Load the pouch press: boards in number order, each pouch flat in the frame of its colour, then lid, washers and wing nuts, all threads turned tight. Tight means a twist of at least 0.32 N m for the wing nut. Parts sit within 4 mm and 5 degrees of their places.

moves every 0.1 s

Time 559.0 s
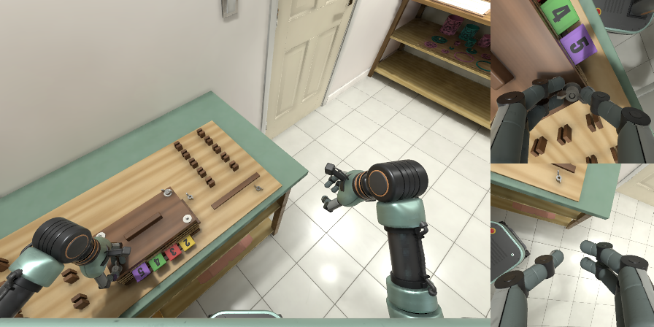C554 R557644331484591539553474581019t500481646i512518647m488517647e575629240 L412674291500600501504501400019t500519645i512483647m488482647e386605216 E500554

L500499498500523500500t500499501
L500499498500523500500
L500499498500522500500
L500499498500521500500t500499500
L500500498500522500500
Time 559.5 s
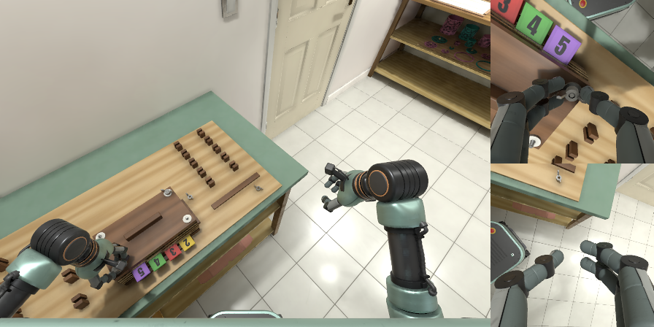C554 R557644331484591539553474581019t500481646i512518647m488517647e575629240 L412674290500600501465501406019t500519646i512483647m488482647e385604216 E500554

L500500499500522500500m500500499
L500499499500522500500t500500499
L500499499500522500500
L500499499500523500500
L500499498500523500500m500501500
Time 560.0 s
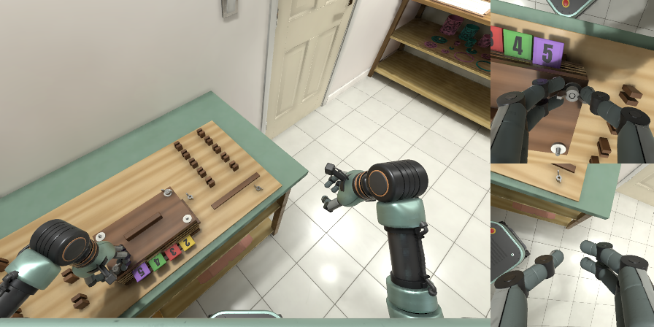C554 R557644331484591539553474581019t500481646i512518647m488517647e575629240 L412674290500600500431500427019t500519645i512483647m488482646e385603216 E500554

L500499498500523500500
L500499499500522500500
L499499499500522500500
L499499499500523500500
L499499499500522500500t500499500
